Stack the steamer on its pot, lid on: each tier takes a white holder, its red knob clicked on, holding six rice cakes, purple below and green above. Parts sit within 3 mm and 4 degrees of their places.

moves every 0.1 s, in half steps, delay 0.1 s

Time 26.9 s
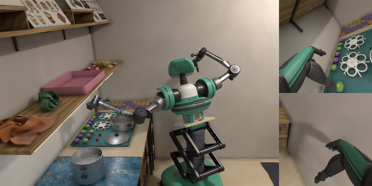C518 R625632815500600500459500591096t515488623i521606624m504606625r487607622l472604602e698626755 L396668678484593532542536416096t515512623i523398626m506394625r490460566l478461560e487662630

hold
hold
hold
hold
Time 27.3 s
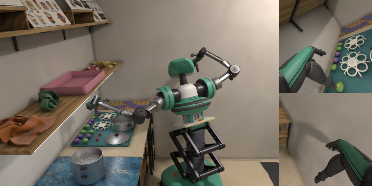C518 R624632815500600500459500591096t515488623i521606624m504606625r487607622l472604602e698626754 L396668678484593532542536416096t515512623i523398626m506394625r490460566l478461560e487662630

hold
hold
hold
L496514499494496498500t500498501i500499500m500502500
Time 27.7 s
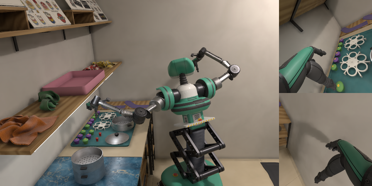C518 R624632815500600500459500591096t515488623i521606624m504606625r487607622l472604602e698626754 L396668678484593532542536416096t515512623i523398626m506394625r490460566l478461560e487662630

L488532498489490494500t500496501i501500500
L482550498484482490500t500485504i500506502m500508501r500499498l501500498
L476564496481478489500t500496501i500503500m500504500r500499500l501500500
L474572495480476486500t500494500i500507500m500508500
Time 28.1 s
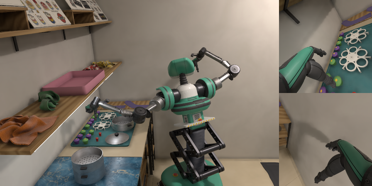C518 R624632815500600500459500591096t515488623i521606624m504606625r487607622l472604602e698626754 L393676677486597522551526418089t515504625i524401626m506399626r490460565l479461559e487661630

L474572495478476485500t500494499i500507499m500511500r500500501l500500501
L474572495478476484500t500494499i500509499m500512500
L474568495482478485500t500493499i500509499m500512500
L480558497487484489500t500492500i500503500m500505500
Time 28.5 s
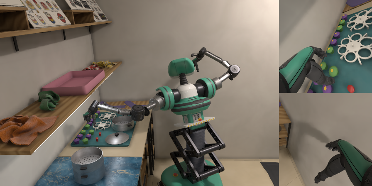C518 R624632815500600500459500591096t515488623i521606624m504606625r487607622l472604602e698626754 L388692675496600505567507426071t515497625i523411626m506411626r490459566l479461560e484657632

L490542498491490495500t500497500i500505500m500504500
L496522499t500497500
L500506500t500500499i500501500
Lt500491499i500503500m500505499r500500498l500500498
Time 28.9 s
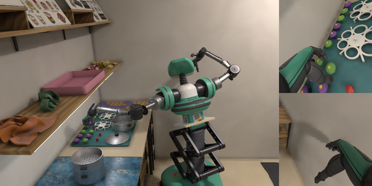C518 R624632815500600500459500591096t515488623i521606624m504606625r487607622l472604602e698626755 L385700674500600500572500430060t515491625i523417625m506416626r490459566l479461560e481656635

Lt500499500i500501500m500501500r500501500l501500500
L500502500t500496500i500503500m500502500
L498514499t500502500i500499500m500498500r500500501l500500501
L496526499
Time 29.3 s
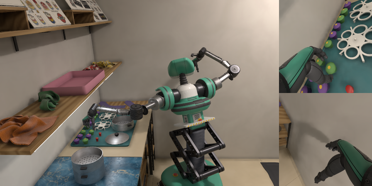C518 R624632815500600500459500591096t515488623i521606624m504606625r487607622l472604602e698626754 L385700674500600500572500430054t515487624i523418625m506419625r490460566l479461559e481656634

L497532501t500502500
L499530502t500497500i500503500m500503500
L500520500t500495500i500505500m500505500
L501510498t500495500m500505500
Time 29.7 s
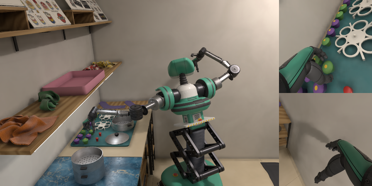C518 R624632815500600500459500591096t515488623i521606624m504606625r487607622l472604602e698626754 L385707674500600500572500430053t515487624i523419625m506419625r490460566l478461560e481657635

Lt500496500i500505500m500505500
Lt500496500i500505500m500505500
Lt500496500i500505500m500505500
Lt500496500i500505500m500505500
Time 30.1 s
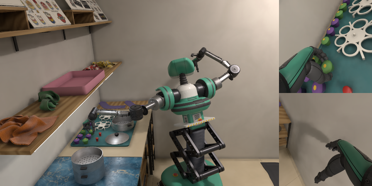C518 R624632815500600500459500591096t515488623i521606624m504606625r487607622l472604602e698626754 L385708674500600500572500430043t515483624i523424625m506425625r490460566l478461560e481657635

Lt500501500i500505500m500505500
L500496500t500498500i500501500m500501500
L499476502t500491499i500503499m500502499r500500498l501500498
L503456510t501484497i500504499m500504498r500500497
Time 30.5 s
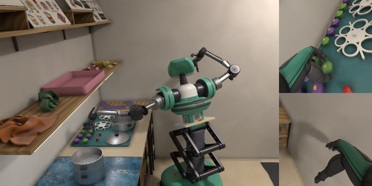C518 R624632815500600500459500591096t515488623i521606624m504606625r487607622l472604602e698626754 L385707674500600500572500430040t515483625i524428626m506428626r490460566l478461560e481657635

L517454540501498498500t501484497i499506499m500506498l501499497
L531464573501496498500t501485497i499508499m500508498r500500497e503492497
L539478593500494500500r500500497l501500497e501494498
L540492602500494500500r500500497l500500498
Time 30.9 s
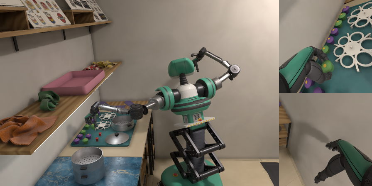C518 R624632815500600500459500591096t515488623i521606624m504606625r487607622l472604602e698626754 L389698685500600500573500432034t515478624i524428626m506429625r490460562l479460556e482655634

L541498604500496500500i499509498m500506498r500500497l500500498
L543500605500496500500t501487498r500499497l500500498
L541498604502494501500
L539500597r500499498l500499498
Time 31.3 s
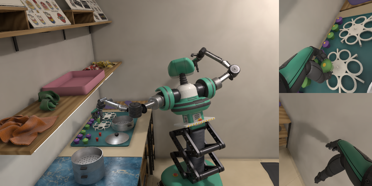C518 R624632815500600500459500591096t515488623i521606624m504606625r487607622l472604602e698626754 L398698707500600500576500435033t515478624i524429625m506430624r490460559l479460554e480653636

L529508572501496498500
L520516545
L510514521m500506499r500499499l500499499
hold
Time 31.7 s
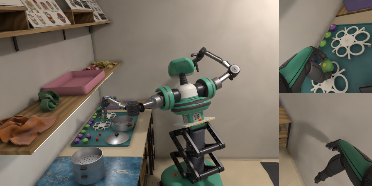C518 R624632815500600500459500591096t515488623i521606624m504606625r487607622l472604602e698626754 L403700721500600500577500437033t515478624i524429625m506430624r490459557l478459552e476652641

hold
Lr499499499
L500500500
L497512497
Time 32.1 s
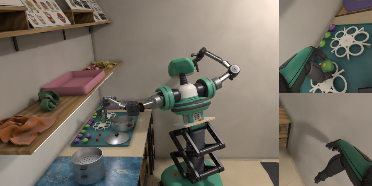C518 R624632815500600500459500591096t515488623i521606624m504606625r487607622l472604602e698626754 L403700722500600500577500437033t515478624i524429625m506430625r490458556l478458551e476652641

L496524494499500502500e500508500
L498530495
L500528500t501490498i499506499m500504499
L500520500t500496500i500502500m500501500
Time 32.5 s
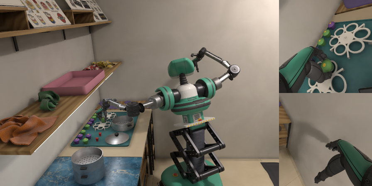C518 R624632815500600500459500591096t515488623i521606624m504606625r487607622l472604602e698626755 L402706721500600500577500437033t515478624i524429625m506430625r490458556l478458551e476653641

L500508500t500501500i500499500m500499500
Lt500501500i500499500m500499500
Lt500502500i500498500m500498500
Lt500502500i500498500m500498500
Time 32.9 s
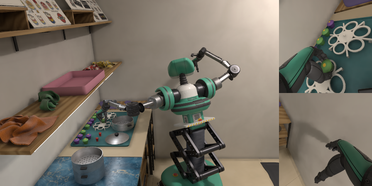C518 R624632815500600500459500591096t515488623i521606624m504606625r487607622l472604602e698626754 L402707721500600500577500437037t515480625i524428626m506429625r490458556l478458551e476653641

L501496498t500505500i500495500m500494500r500501501l500501501
L499480497t500506500i500494500m500493500r501503503l500501504
L491462495500498500500t500501500i500499500m500498500r500502506l500501503
L463460478500496500500t500503500i500496500m500496500
